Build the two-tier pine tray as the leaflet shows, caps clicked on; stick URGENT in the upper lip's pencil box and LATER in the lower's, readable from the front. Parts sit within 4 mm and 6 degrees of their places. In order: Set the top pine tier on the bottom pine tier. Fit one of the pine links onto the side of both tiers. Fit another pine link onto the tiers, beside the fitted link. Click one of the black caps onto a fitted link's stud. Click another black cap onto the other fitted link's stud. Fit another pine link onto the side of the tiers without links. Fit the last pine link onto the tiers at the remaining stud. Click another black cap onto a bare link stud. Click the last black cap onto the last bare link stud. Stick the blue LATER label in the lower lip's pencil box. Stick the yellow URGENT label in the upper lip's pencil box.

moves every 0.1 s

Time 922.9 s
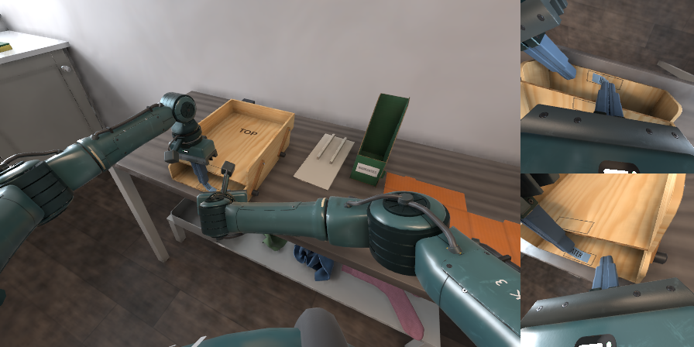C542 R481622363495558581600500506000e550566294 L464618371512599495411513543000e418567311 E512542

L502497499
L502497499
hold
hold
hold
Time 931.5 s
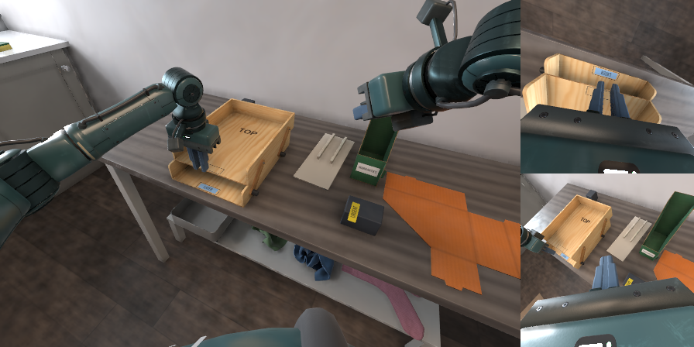C542 R547552344479566572596500528000e622526267 L466601366500600509406497533013e415562311 E512542

L527488469511481491505
L532496467511478489500
L533500469511476487508
L534500472511476485500
L536498475511476484504
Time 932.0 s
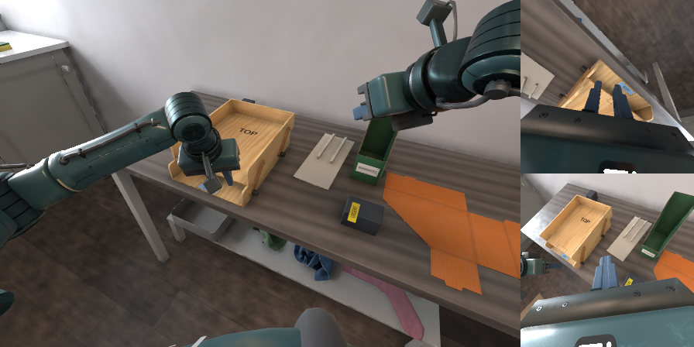C542 R547552344479566572596500528000e622526267 L484599350513593534402517492025e410568305 E512542

L538496480510477482500
L540495484509477481504
L540495486509478480500
L541496486508479478504
L542497486507480477500e530527496
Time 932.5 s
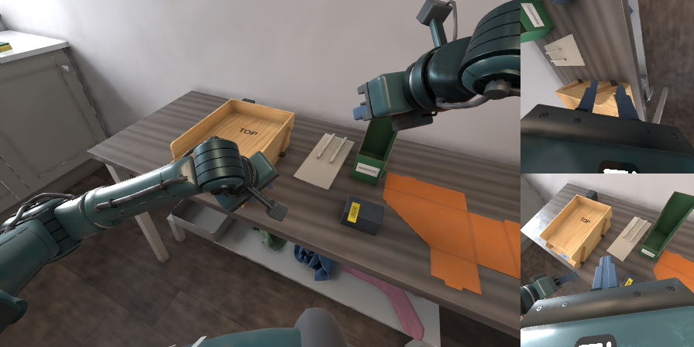C542 R547552344479566572596500528000e622526267 L504597342526579555423551463034e421581304 E512542

L542500486507481477504e533527493
L544502484507483477500e535529488
L545504483506485477500e537530484
L548506482505487478500e540529482
L550509482504489480500e542524481
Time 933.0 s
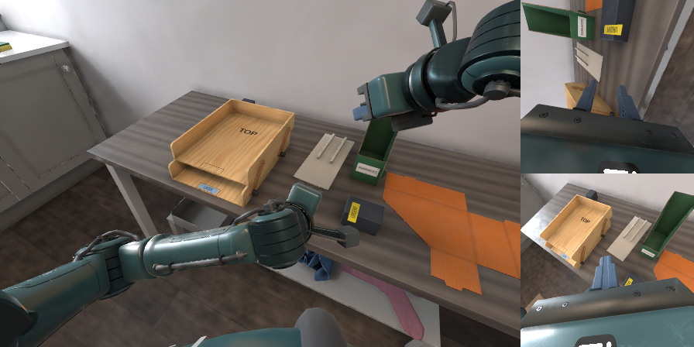C542 R547552344479566572596500528000e622526267 L532599332536557574469582452038e441596298 E512542

L552513484502494488500e544516484
L550518487501498496500e543508489
L539521496
L526520505
L513512506
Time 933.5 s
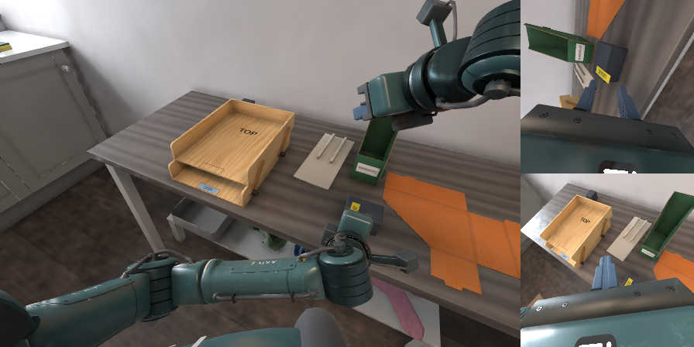C542 R547552344479566572596500528000e622526267 L553609329537553577477585453038e461601291 E512542

L503504503
hold
hold
hold
hold
L503503506500501500500e500502496
